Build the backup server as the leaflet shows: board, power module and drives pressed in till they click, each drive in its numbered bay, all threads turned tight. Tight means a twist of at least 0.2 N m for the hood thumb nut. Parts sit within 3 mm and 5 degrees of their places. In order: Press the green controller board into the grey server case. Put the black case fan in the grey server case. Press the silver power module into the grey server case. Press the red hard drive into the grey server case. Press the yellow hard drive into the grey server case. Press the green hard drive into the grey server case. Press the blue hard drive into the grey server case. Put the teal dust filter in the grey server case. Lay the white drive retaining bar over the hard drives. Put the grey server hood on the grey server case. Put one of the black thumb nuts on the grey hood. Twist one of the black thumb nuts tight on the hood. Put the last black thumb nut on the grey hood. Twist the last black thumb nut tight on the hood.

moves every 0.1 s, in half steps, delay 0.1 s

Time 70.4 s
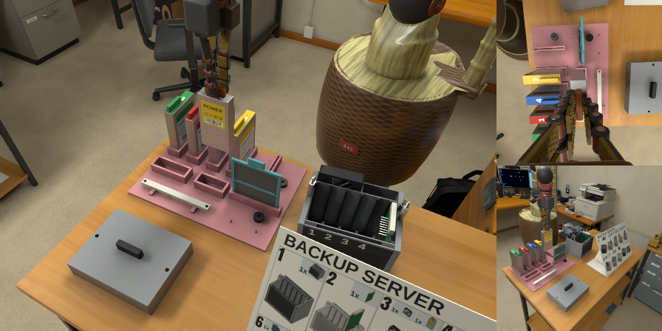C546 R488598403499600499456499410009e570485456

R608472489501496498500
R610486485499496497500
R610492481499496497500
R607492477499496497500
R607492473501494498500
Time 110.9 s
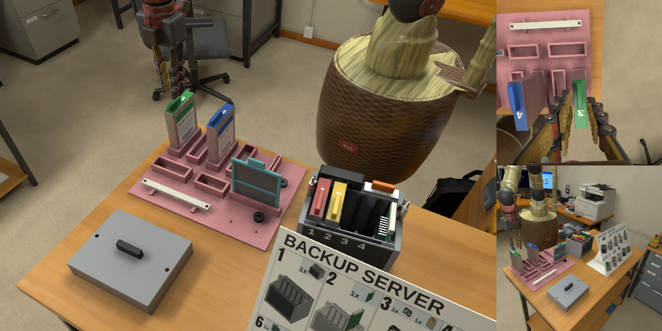C546 R457626439500600499410500544022e543499462

hold
R504518502
R504538502
R504546502
R502536501
R504520500
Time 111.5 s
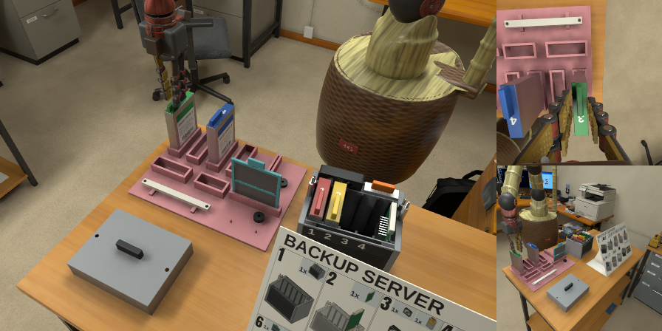C546 R457633439500600499410500544022e540502461

hold
hold
R504496502499500502478
hold
R502496501500500500500
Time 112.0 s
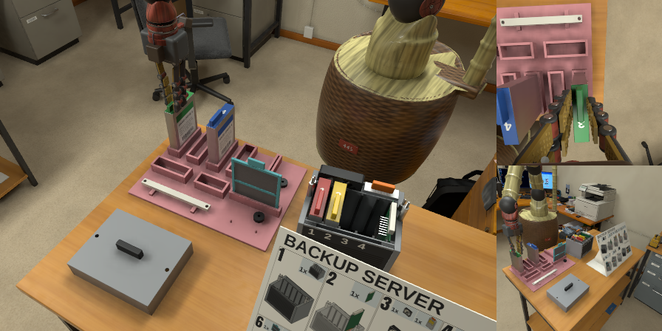C546 R457636439499600499410500544022e539503461

hold
hold
hold
hold
hold
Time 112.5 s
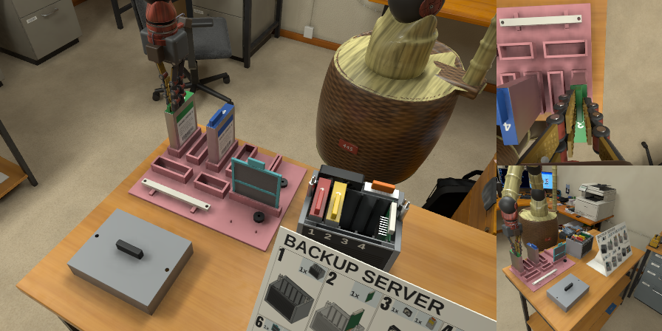C546 R457636439499600499410500544010e539503461

hold
hold
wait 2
R504496500
hold
hold
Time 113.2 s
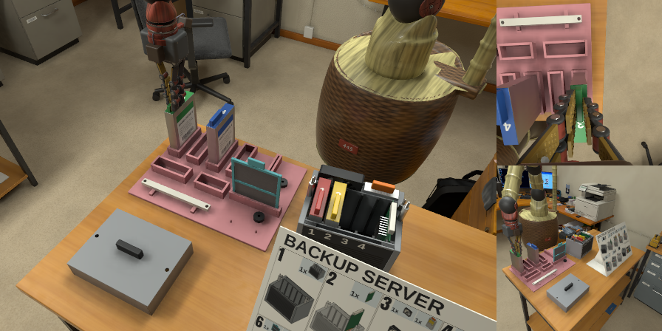C546 R457636439499600499410500544009e539503461

R504496502
hold
R504494502
R504484502
R504472500
R503462499
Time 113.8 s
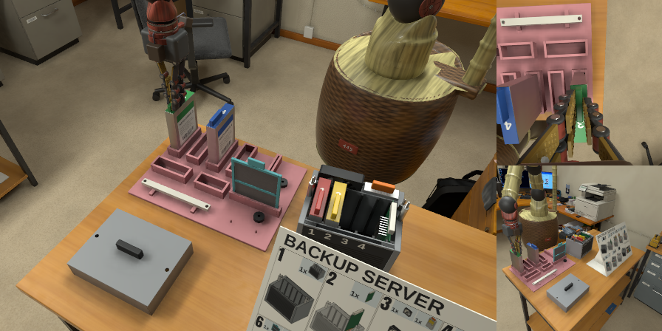C546 R457635440499600498410500544009e540502461

R503460499
R502456501
R502450501
R500432500
R503414499
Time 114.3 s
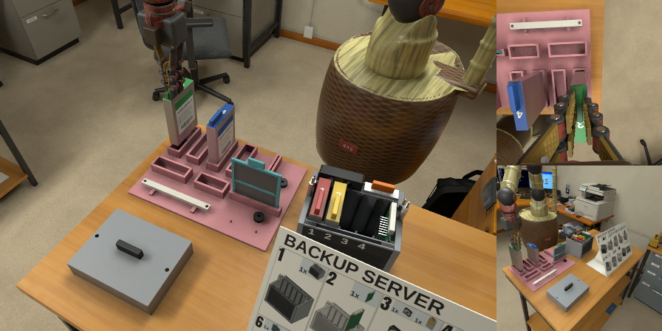C546 R457624439500600498410500544009e543499462

R509398495
R520392487
R536398473
R550410458502498501500
R565432445
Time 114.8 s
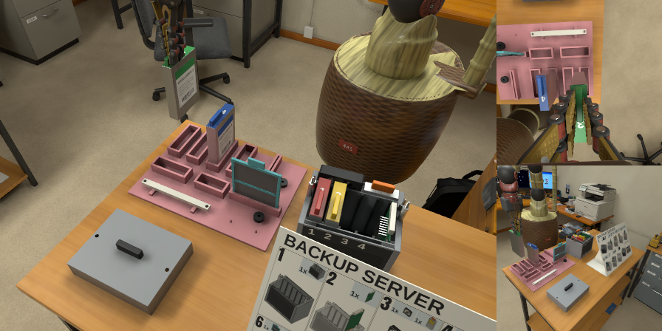C546 R462599435499600499410500544009e555490464

R574448436500496500500
R580466433
R583472432499496497500
R586478431
R584478430
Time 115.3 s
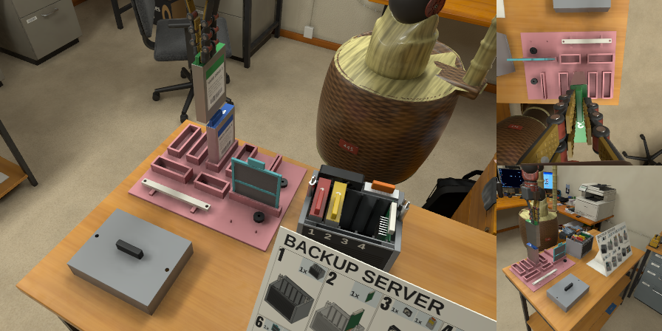C546 R482589418499600499409499541009e571483462

R585478428498498499500
R585478428498496499500
R586478431501496498500
R584478430501496498500
R582478429
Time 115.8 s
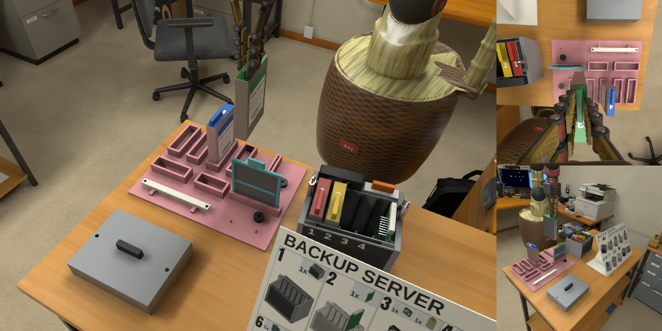C546 R505585398499600499408499539009e582480461

R582478429498498499500
R583478432498496499500
R583478432499496497500
R581478431
R580478428499498497500
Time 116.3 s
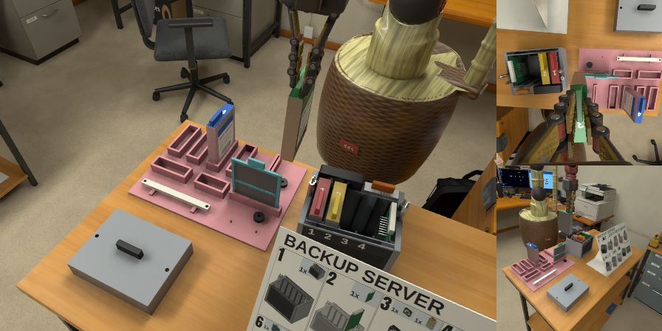C546 R527580379499600499407500536009e589479459

R581482431498496499500
R581488431498496499500
R578508436
R569532442499498497500
R549560459
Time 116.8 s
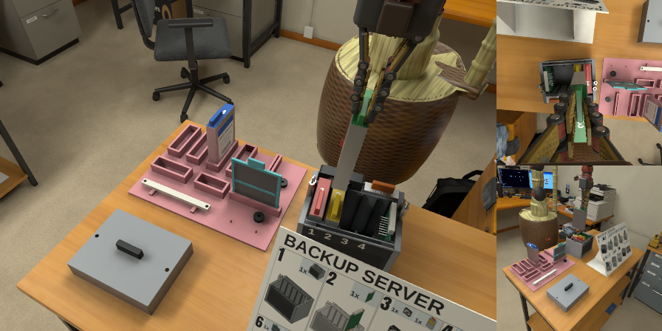C546 R549580360499600499406500534009e592480453

R527576478499498497500
R512568493
R504548502
R500522504
hold
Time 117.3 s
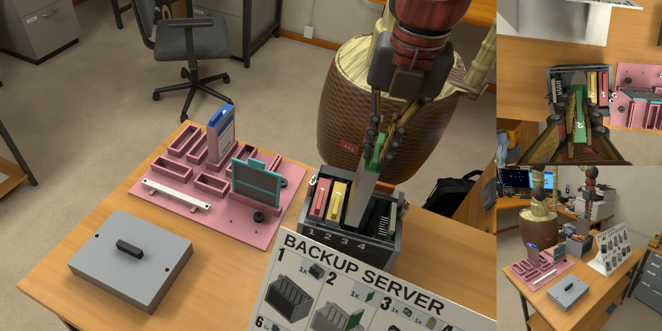C546 R554597355500600498406501533009e591483445

hold
hold
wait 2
R498494504
R496494504
hold
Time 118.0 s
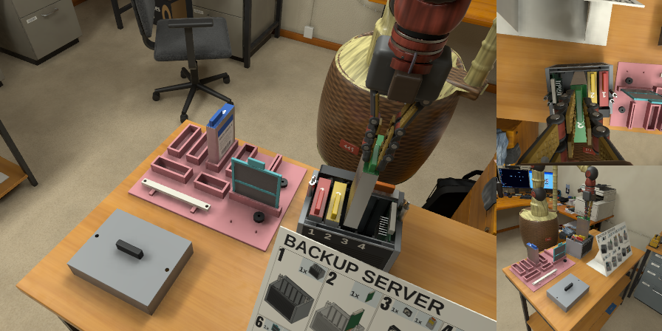C546 R554598355500600498406501533009e591483445

hold
hold
R501504507
R501512507
R499514506503498499500
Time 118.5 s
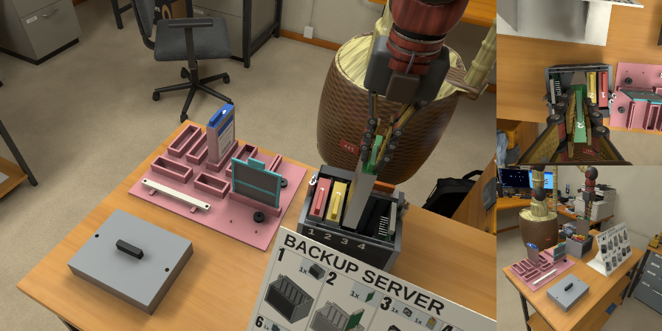C546 R553599356500600498406501533009e591483445

R498508504
R498508504500500500500
R500506504
R500502504
hold
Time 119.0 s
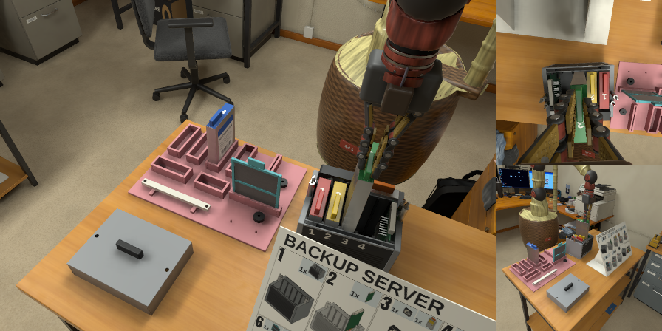C546 R553603356500600498406501533009e590484443

hold
R501516503
R500540504
R500560504
R501562503
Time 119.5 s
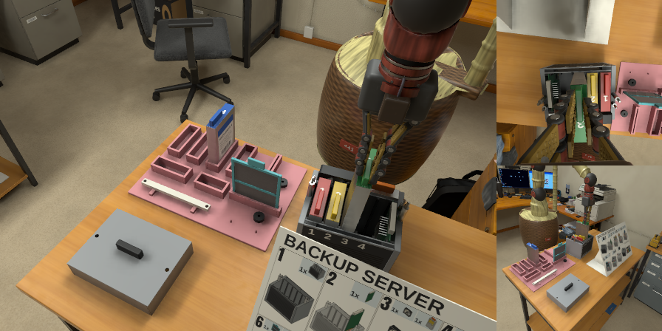C546 R553609356500600498406501533009e589486441

R500566504
R500564504
R500558504
R500548504
R501534503
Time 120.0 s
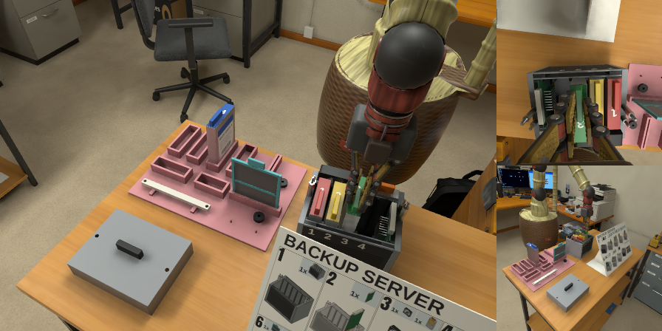C546 R553628356500600498406501533009e585492432

R501522503
R501516503
R500516504
R502526505
R501534507
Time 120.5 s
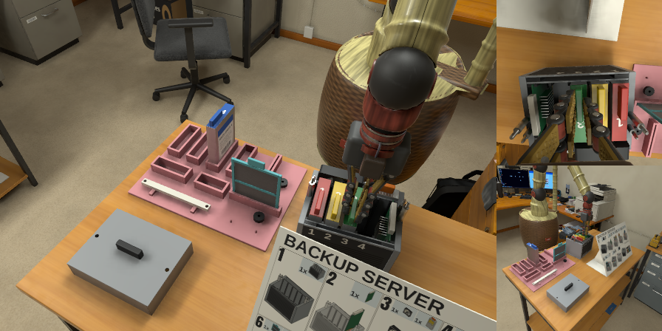C546 R553634355500600499406501533009e584494428

R502536505
hold
hold
hold
R502506505
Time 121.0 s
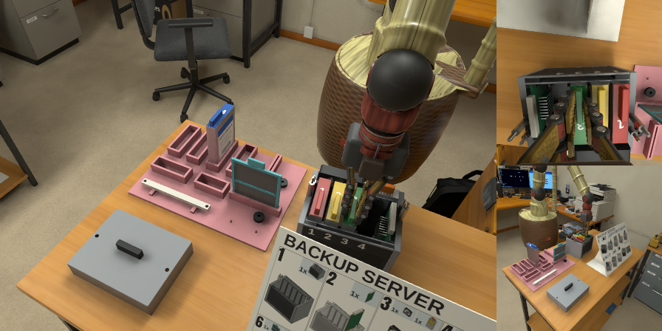C546 R553635355500600498406501533010e583495427

R501486507
R501482507
hold
hold
R502484505500500500512
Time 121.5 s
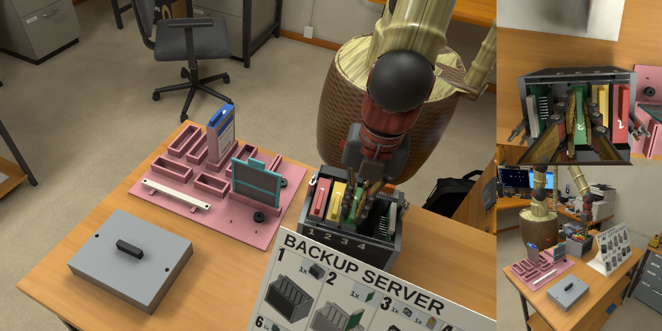C546 R553635355500600498406501533009e584494429

hold
hold
hold
hold
hold
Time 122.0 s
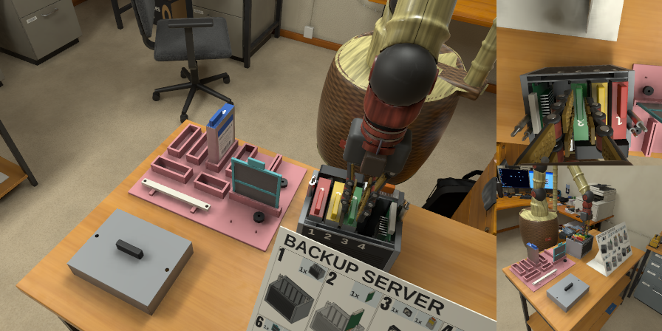C546 R554633356500600498406500533020e584493430

hold
hold
hold
hold
hold
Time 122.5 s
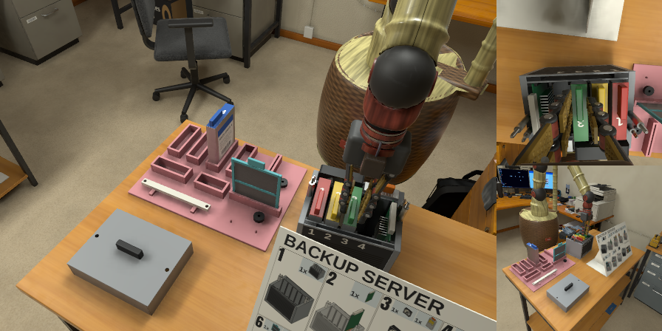C546 R553634356500600499406501533022e584494429

hold
R498472504
R495448506
R476440526
R455450551500502500500
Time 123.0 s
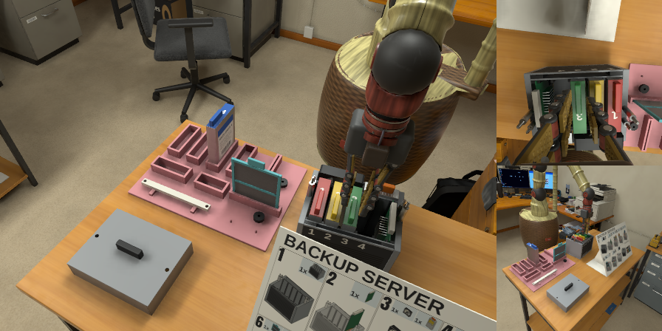C546 R553627357500600498406501533022e585492432

R438468567500504500500
R428484574500504500500
R424492576502504501500
R426494577502504501500
R426494577502504501500
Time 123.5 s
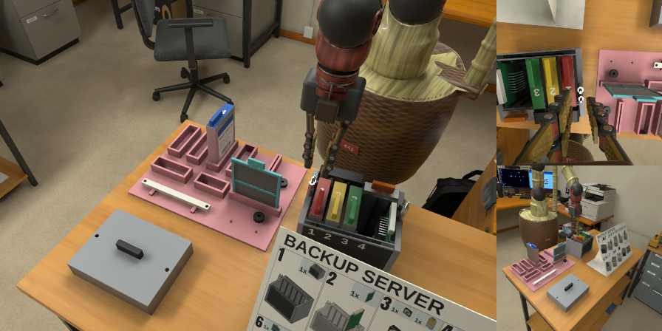C546 R535621375500600498407501536022e582487444

R425492579502504501500
R425494579502504501500
R425494579501504503500
R425494579501504503500
R425492579502504501500
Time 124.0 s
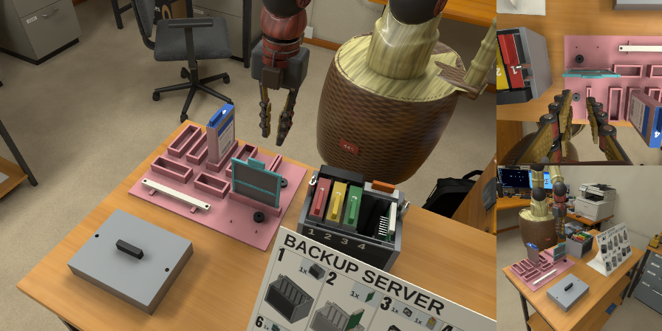C546 R515620395500600498408501539022e577486452

R423494578502504501500
R424494576
R424494576503504504500
R427494576
R434504570502504501500
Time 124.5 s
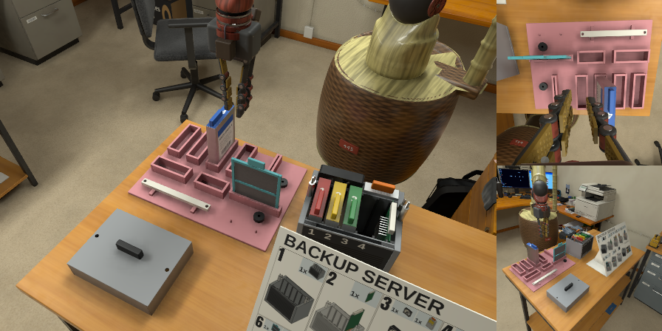C546 R494619416500600498410501543022e569487457

R444516559502504501500
R465530534
R488534512
R502522501
hold
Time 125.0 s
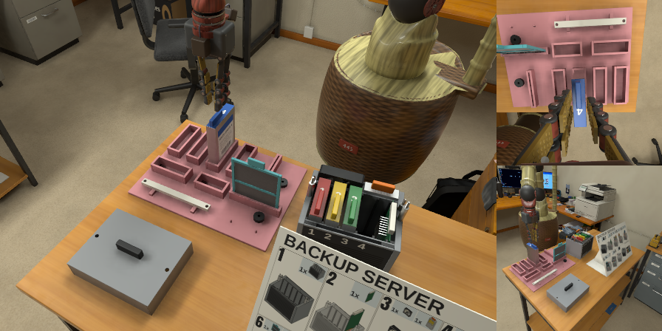C546 R484625426500600499410501544022e560491459

R504498500
hold
hold
hold
R503496499
R505496498
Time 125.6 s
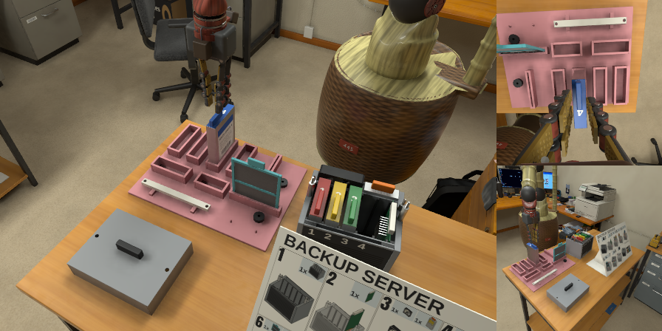C546 R484626426500600499410500544022e560491459

hold
hold
hold
R502518501
R502538501
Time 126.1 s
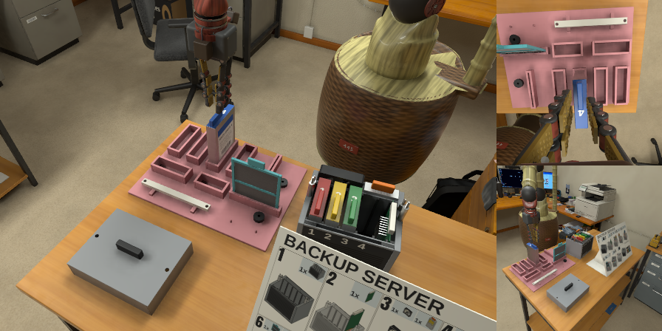C546 R484626426500600499410500544022e560491459

R502546501
R500536500
R502520501
hold
hold
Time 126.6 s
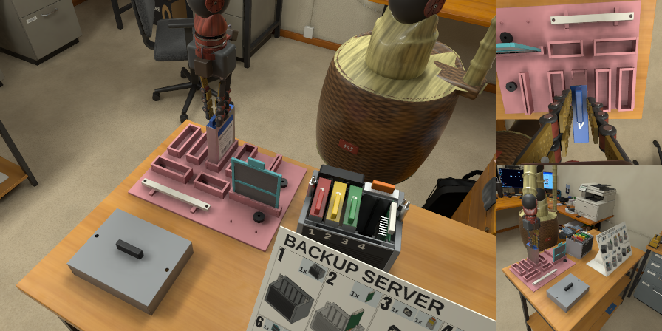C546 R484636426500600499410500544022e555495457

R504496502500500500478
hold
hold
hold
hold
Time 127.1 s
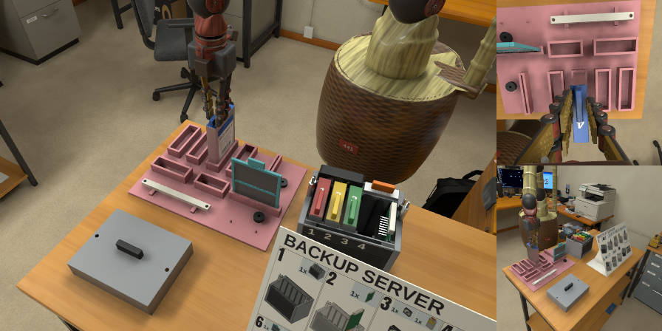C546 R484636426500600499410500544017e555495457

hold
hold
hold
hold
hold
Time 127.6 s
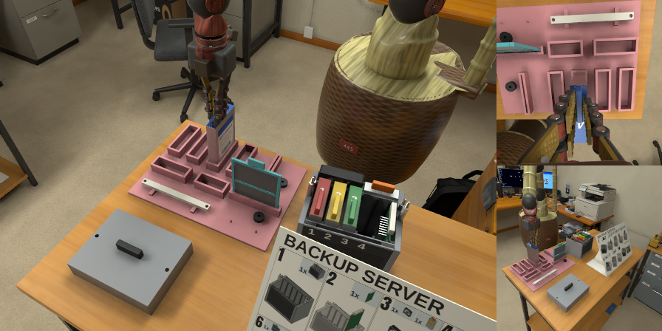C546 R484636426500600499410500544010e555495457

hold
hold
R504494502
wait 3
R504484500
R504472500
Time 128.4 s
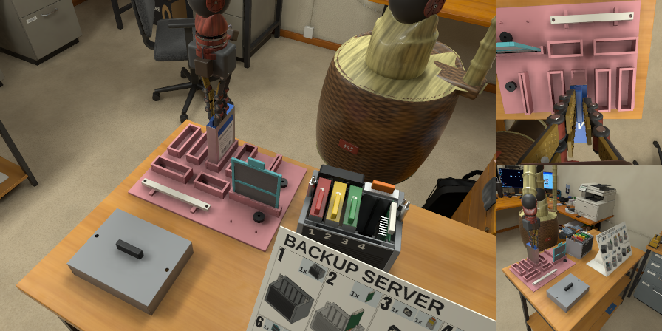C546 R484636426500600499410500544009e555495457

R502464501
R502460501
R503458499
R503454499
R508440497
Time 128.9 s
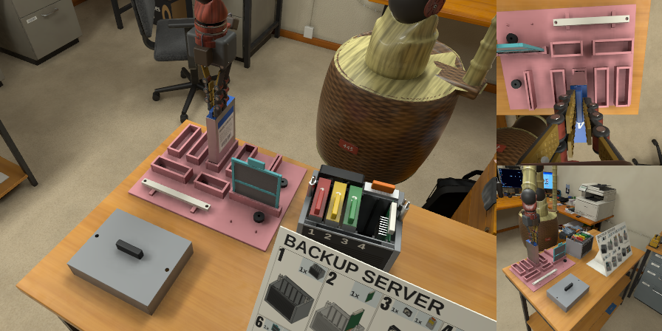C546 R484628426500600499410500544009e559492459

R516424495
R531410486502498501500
R546408478
R563416467500498500500
R576432459498496499500
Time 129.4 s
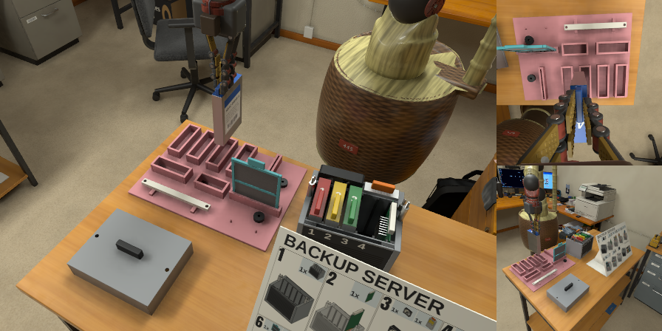C546 R490609423499600500410500544009e572485462

R582448451
R585458446
R586464442501496498500
R585466441
R582466438498496499500
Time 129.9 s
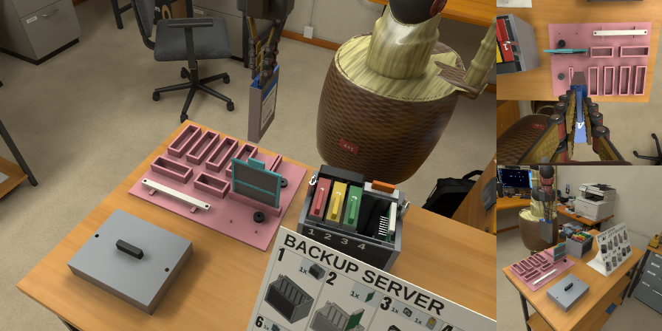C546 R512597410499600499409499541009e588480465

R580466437498496499500
R577464433499496497500
R573464429499496497500
R569466427
R568466426498498499500
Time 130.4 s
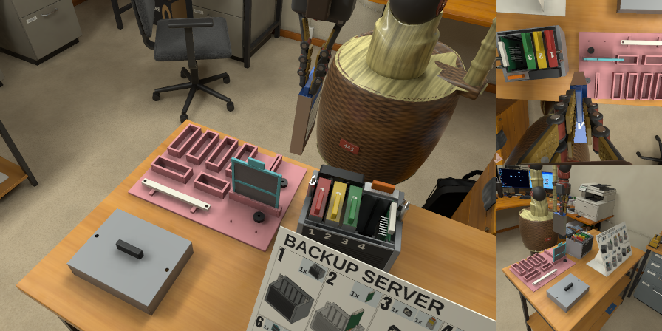C546 R533589392499600499407499538009e596478466

R567466424498496499500
R564466420
R560468418499496497500
R557474417
R552496417496496498500
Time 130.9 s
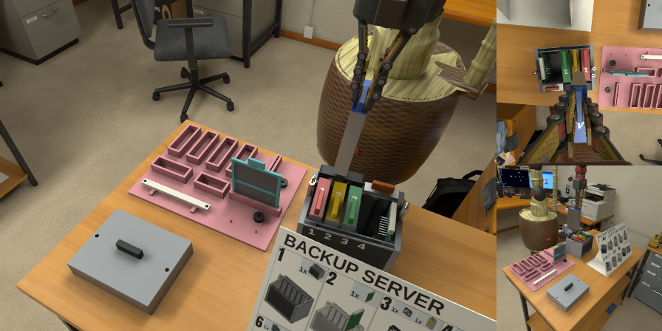C546 R551581371499600500406499535009e596478460

R547522423
R533552447499498497500
R517570470
R507566490
R502546501
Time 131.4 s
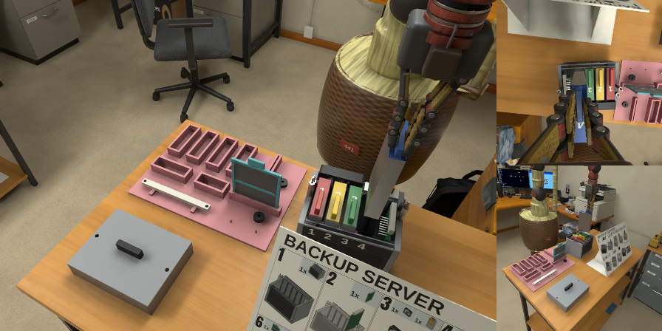C546 R561591353500600499406501533009e594482447

R500520504
hold
R499494502
hold
hold
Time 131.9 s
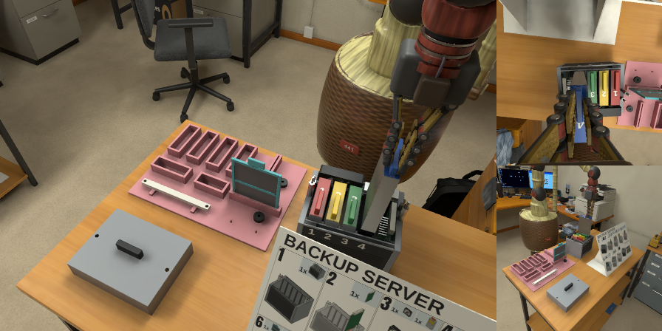C546 R562598353501600498406501533009e593483444

hold
hold
R497494505
hold
hold
hold
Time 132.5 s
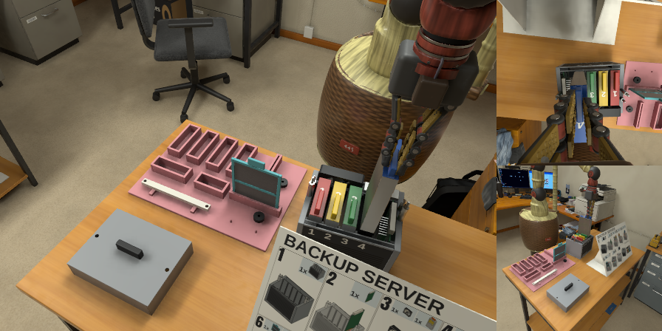C546 R561598353501600498406501533009e593483444

R498502504502498501500
R497512505
R497514505
R500510504
R500506504
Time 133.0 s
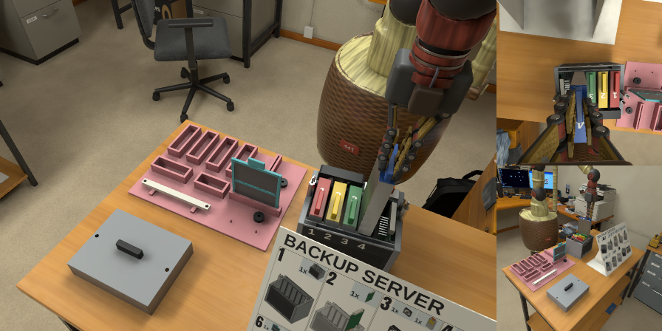C546 R561601353500600499405500533009e592484443

R500506504
R498502504
hold
hold
hold
R500516504
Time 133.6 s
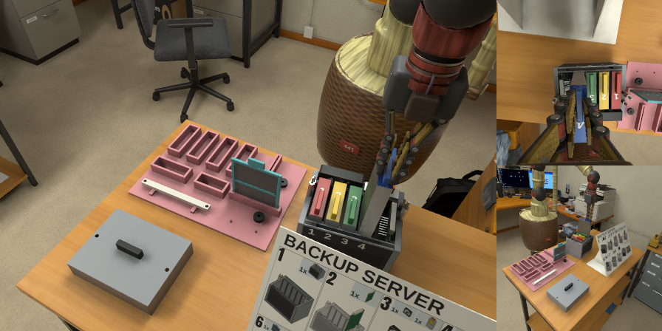C546 R561604353500600499406501533009e592485442

R500540504
R501560503
R499564502
R500566504
R500564504
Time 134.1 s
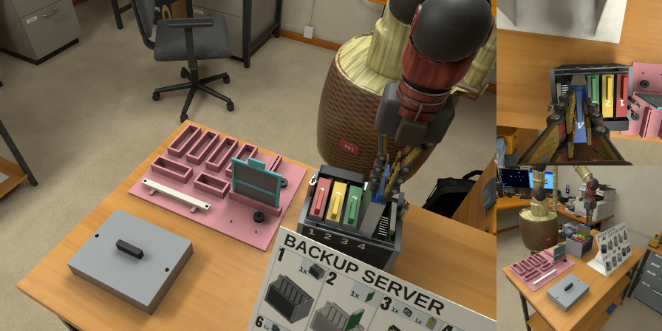C546 R561616353500600499406501533009e590488436

R500558504
R500548504
R500534504
R500522504
R500516504
